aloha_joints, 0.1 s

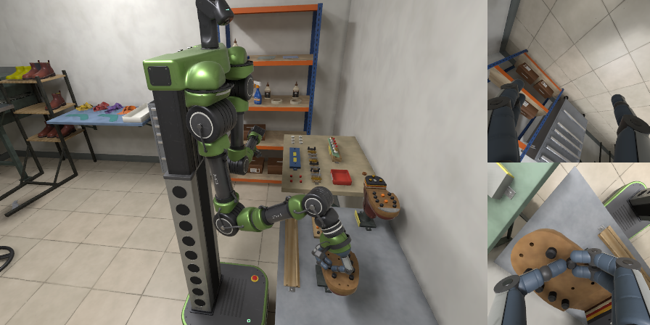R joints 18 0 125 -13 -87 -164, 462 -368 1012, 0 0 -100, -79 61 -1, 5, tips 0 -11 129, 12 11 130, -12 11 130. L joints 79 -14 117 -28 -108 -33, 83 564 885, -2 48 -88, -70 -63 -33, 126, tips 0 75 145, 12 -74 147, -12 -74 147. Torso joints 698. Base. Camera 306 -954 1703, -16 86 -48, 99 16 -3
[1.378, -0.251, 2.038, -0.487, -1.891, -0.582, 1.00, 0.000, 0.075, 0.145, 0.012, -0.074, 0.147, -0.012, -0.074, 0.147, 0.306, 0.006, 2.189, -0.228, -1.523, -2.856, 0.04, 0.000, -0.011, 0.129, 0.012, 0.011, 0.130, -0.012, 0.011, 0.130, 0.698, 0.000, 0.000, 0.000]

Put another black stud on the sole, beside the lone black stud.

[1.378, -0.251, 2.038, -0.487, -1.891, -0.583, 1.00, 0.000, 0.075, 0.145, 0.012, -0.074, 0.147, -0.012, -0.074, 0.147, 0.308, 0.001, 2.187, -0.227, -1.517, -2.856, 0.01, 0.000, -0.009, 0.128, 0.012, 0.009, 0.130, -0.012, 0.010, 0.130, 0.698, 0.000, 0.000, 0.000]
